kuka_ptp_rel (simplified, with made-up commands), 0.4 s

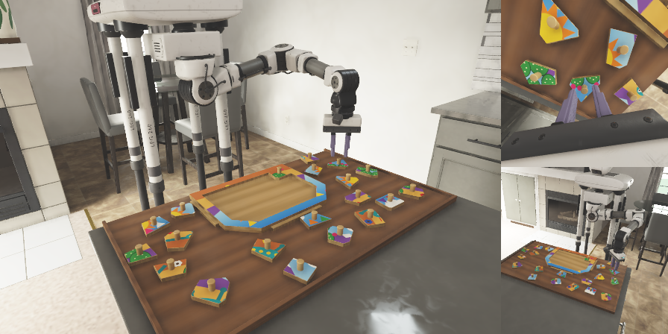R joints -93 102 94 109 80 82 30, 610 296 974, 0 0 -100, -71 -70 0, 29. Torso joints 687. Base. Camera 1248 -471 1358, -76 51 -40, 57 82 -4

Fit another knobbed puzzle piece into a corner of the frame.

PTP_REL {A1 -0.10, A2 -0.84, A3 1.21, A4 -0.01, A5 1.17, A6 -0.87, A7 0.18}
